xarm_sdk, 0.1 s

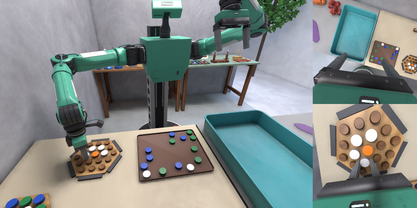R 564 -560 811, -1 0 -100, 98 22 -1, 30. L 619 59 1231, 39 1 -92, -4 -100 -3, 110. Base. Camera 1081 -391 1313, -83 26 -50, 30 95 -1
right.set_servo_cartesian([563.9, -560.3, 811.0, -179.5, -0.1, 102.8])
right.set_gripper_position(228)
left.set_servo_cartesian([619.2, 59.0, 1230.7, -178.3, -22.7, -2.7])
left.set_gripper_position(850)
base.move(0.0, 0.0, 0.0)

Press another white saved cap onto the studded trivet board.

right.set_servo_cartesian([563.8, -560.7, 807.7, -179.5, -0.3, 102.8])
right.set_gripper_position(2)
left.set_servo_cartesian([620.2, 58.3, 1230.4, -178.3, -22.6, -2.7])
base.move(0.0, -0.1, 0.0)
